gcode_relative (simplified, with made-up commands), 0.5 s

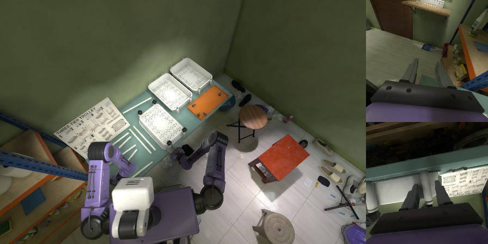R 466 -85 45, 77 50 -38, -55 84 0, 40. L 203 328 132, -63 67 -39, 73 69 0, 44. Base. Camera 75 -141 1259, 43 -6 -90, -19 -98 -2

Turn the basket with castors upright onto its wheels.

T1 G91 G1 X0.2 Y0.1 Z0.9 A0.2 B0.3 C0.0 S0.3
T2 G91 G1 X1.6 Y-0.9 Z1.0 A-0.2 B-0.1 C0.3 S44.1
